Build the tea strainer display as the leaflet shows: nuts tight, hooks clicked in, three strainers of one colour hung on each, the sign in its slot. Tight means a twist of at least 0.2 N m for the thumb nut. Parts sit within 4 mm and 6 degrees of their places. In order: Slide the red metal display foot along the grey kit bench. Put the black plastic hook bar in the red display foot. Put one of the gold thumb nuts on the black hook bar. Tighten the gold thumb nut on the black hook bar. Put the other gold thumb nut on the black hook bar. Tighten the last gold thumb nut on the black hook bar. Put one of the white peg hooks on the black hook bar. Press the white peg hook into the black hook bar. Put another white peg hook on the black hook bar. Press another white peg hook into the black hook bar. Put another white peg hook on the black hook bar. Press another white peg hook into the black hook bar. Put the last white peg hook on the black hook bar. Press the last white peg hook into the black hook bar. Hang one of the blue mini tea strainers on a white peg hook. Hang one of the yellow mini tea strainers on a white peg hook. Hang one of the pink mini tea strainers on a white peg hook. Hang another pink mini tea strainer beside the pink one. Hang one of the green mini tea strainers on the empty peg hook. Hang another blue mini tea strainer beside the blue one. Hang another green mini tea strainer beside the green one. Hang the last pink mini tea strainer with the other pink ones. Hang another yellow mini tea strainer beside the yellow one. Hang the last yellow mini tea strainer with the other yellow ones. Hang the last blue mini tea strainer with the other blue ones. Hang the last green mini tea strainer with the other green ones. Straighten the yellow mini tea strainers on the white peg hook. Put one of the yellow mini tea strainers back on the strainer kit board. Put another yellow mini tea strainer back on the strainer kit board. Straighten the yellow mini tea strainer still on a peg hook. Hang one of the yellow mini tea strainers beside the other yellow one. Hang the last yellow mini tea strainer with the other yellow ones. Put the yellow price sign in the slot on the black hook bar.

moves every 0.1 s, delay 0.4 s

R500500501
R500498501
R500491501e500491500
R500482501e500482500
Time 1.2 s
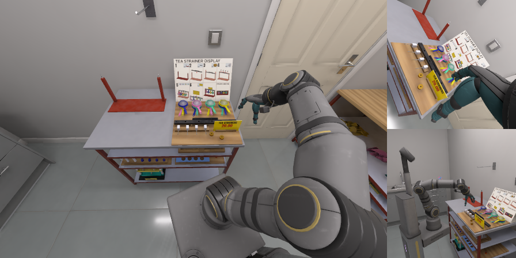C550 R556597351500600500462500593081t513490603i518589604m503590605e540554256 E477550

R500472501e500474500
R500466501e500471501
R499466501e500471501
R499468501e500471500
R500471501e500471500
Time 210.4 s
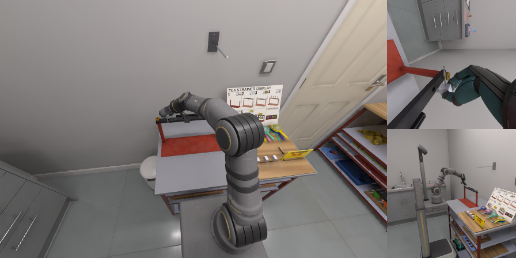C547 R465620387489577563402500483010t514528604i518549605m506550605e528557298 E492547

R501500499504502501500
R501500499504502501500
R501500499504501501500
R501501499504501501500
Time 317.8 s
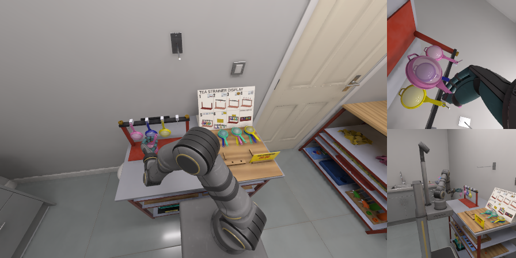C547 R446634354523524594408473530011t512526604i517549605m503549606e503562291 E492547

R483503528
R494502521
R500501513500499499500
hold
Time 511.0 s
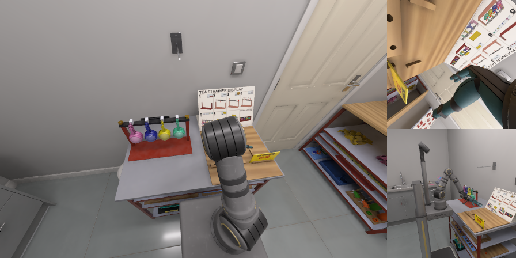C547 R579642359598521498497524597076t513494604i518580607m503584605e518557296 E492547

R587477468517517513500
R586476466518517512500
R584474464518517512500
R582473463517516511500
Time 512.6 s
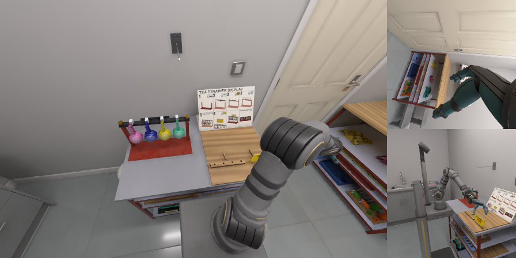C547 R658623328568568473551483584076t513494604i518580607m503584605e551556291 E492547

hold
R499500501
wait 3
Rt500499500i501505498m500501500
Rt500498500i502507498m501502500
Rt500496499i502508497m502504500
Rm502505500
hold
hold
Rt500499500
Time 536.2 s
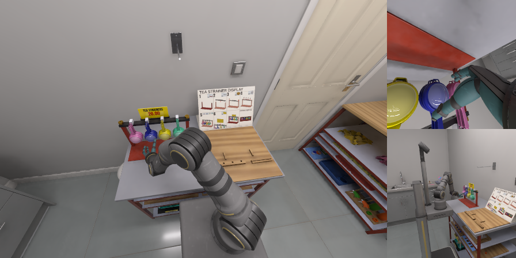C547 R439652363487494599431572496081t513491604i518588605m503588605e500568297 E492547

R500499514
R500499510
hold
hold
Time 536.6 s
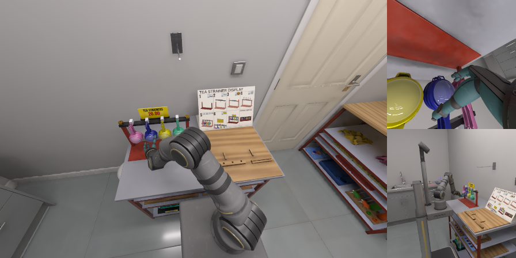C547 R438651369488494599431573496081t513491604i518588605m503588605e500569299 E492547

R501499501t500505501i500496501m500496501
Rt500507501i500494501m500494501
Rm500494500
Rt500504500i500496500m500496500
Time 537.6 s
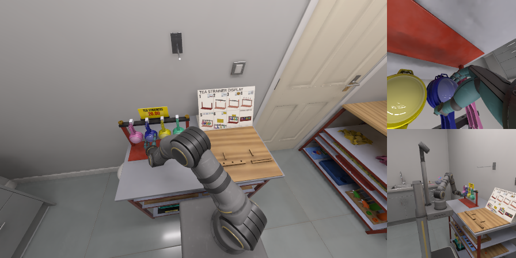C547 R438651372488494599431573496069t513499605i518580606m503581605e500570300 E492547

Rt500512501i500494501
Rt500509501m500497500
Rt500509500m500496500
hold
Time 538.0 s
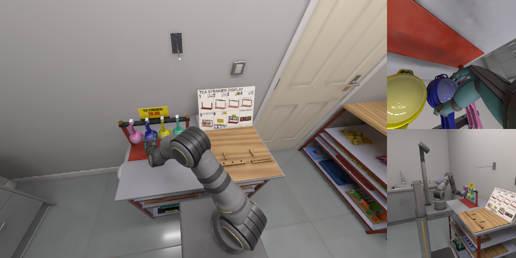C547 R438651372488494599431573496068t513498605i518580606m503578605e500570300 E492547

hold
R500498501
R500498502499501501500
hold
R500500502499501501500
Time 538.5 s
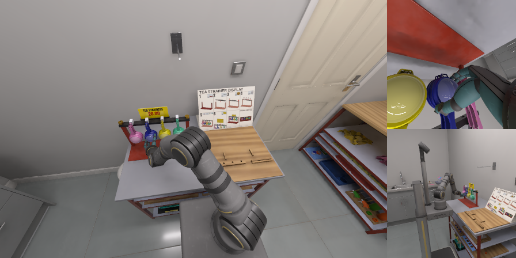C547 R438651372488494599431573496065t513501605i518579606m504579605e500570300 E492547

hold
hold
hold
R501500500
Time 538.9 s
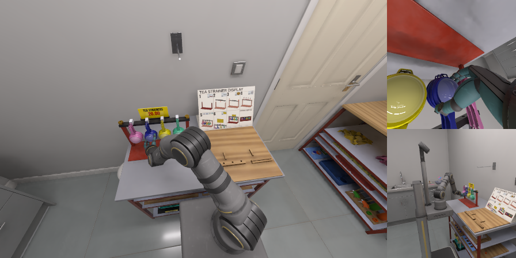C547 R438651372489495599431572496065t513501605i518579606m504579605e500570300 E492547

hold
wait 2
Rt500504500i500497500m500498500
Rt501500500i500501500m500500501
Rt500499500m500501500
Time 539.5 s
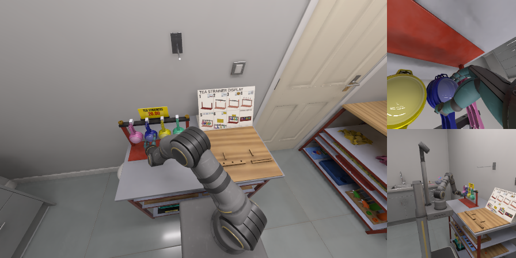C547 R438651372489495599431572496065t513501605i518579606m504579605e500571300 E492547

Rt500499500i500502500m500502500
Rt500498500i500502500m500503499
Rt500497500i500503500m500503500
Rt500495500i500503500m500504500
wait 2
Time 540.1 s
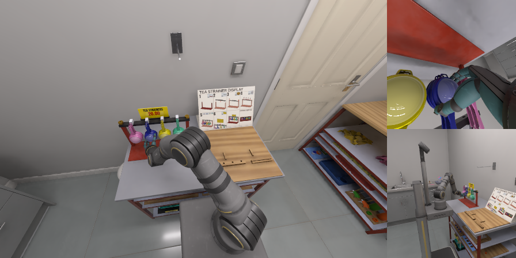C547 R438651372489495599431572496069t513499604i518580606m503580606e500571300 E492547

hold
R501499496t500497500i500503499m500503500
R502500487
R504500475i500503499
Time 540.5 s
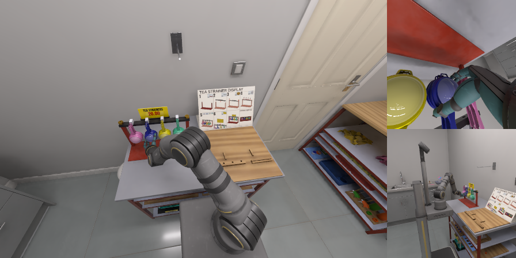C547 R438651372489495599431572496077t513494604i518584606m503584606e500571300 E492547

R505499463
R506493455
R506485451
R506477450
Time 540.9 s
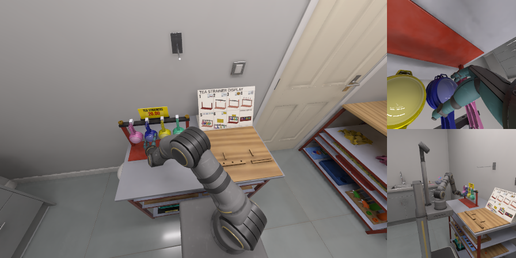C547 R438651371489495599431572496081t513491604i518586605m503586606e500570300 E492547

R506471452
R506471458
R505475466
R504482477
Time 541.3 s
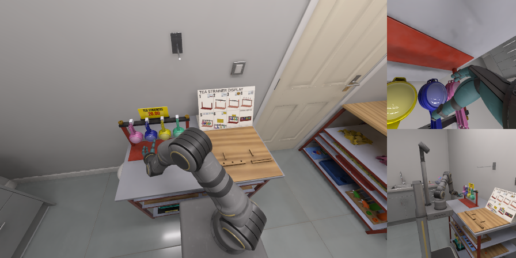C547 R439650358489495599431572496081t513491604i518587605m503587606e501566295 E492547

hold
hold
hold
hold
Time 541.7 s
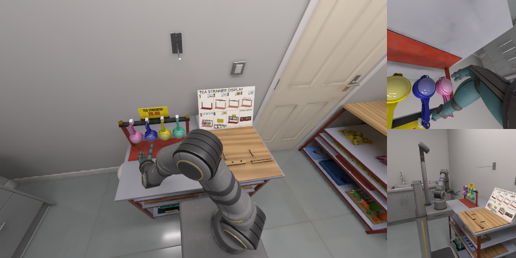C547 R440644344488495599431572495081t513491604i518587605m503587606e505561286 E492547

hold
hold
hold
hold
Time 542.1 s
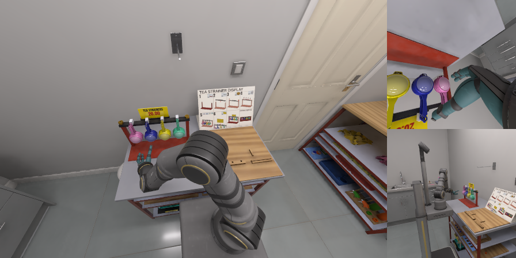C547 R441639341489495599431572496081t513491604i518587605m503587606e507557284 E492547

hold
hold
hold
hold
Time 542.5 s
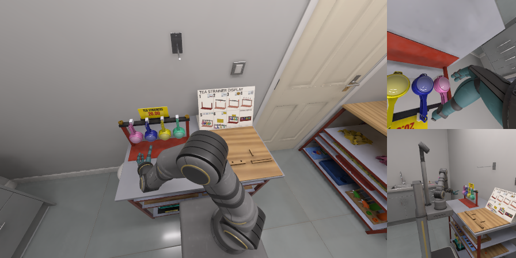C547 R441639341489495599431572496081t513491604i518587605m503587606e507557284 E492547

hold
hold
hold
hold
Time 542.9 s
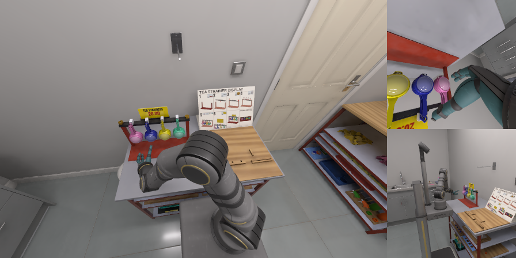C547 R441639341489495599431572496081t513491604i518587605m503587606e507557284 E492547

done
